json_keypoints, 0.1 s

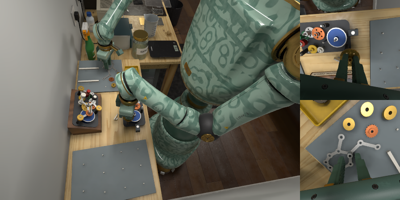R 446 -274 48, 1 0 -100, 48 88 1, 23. L 392 87 126, 1 1 -100, 37 93 1, 10. Base. Camera 449 394 731, -22 -50 -84, -97 23 12
{"right": {"points": [445.2, -274.4, 168.1, 435.7, -293.1, 48.0, 456.5, -255.2, 48.2]}, "left": {"points": [391.0, 86.4, 246.1, 397.4, 101.2, 126.2, 386.3, 73.0, 126.0]}, "base": [0.0, 0.0, 0.000]}

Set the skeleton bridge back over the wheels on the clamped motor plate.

{"right": {"points": [445.1, -274.4, 168.2, 435.7, -293.1, 48.1, 456.4, -255.1, 48.3]}, "left": {"points": [370.3, 38.7, 250.7, 374.1, 49.0, 130.8, 368.1, 29.9, 130.6]}, "base": [-0.1, 0.0, 0.000]}
